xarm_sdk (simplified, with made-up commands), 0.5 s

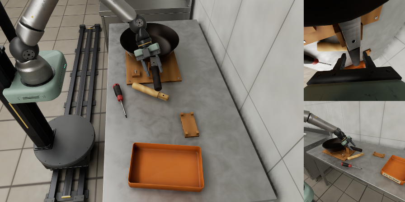R 615 -112 103, 27 -56 -78, 94 -2 34, 52. Base. Camera 519 -884 801, 7 65 -76, 99 -10 0
arm.set_servo_cartesian([615.0, -112.0, 103.4, 156.3, 31.3, 75.9])
arm.set_gripper_position(404)
base.move(0.0, 0.0, 0.0)

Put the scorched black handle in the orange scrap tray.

arm.set_servo_cartesian([618.0, -118.9, 93.4, 156.3, 31.2, 76.2])
base.move(0.0, 0.2, 0.0)
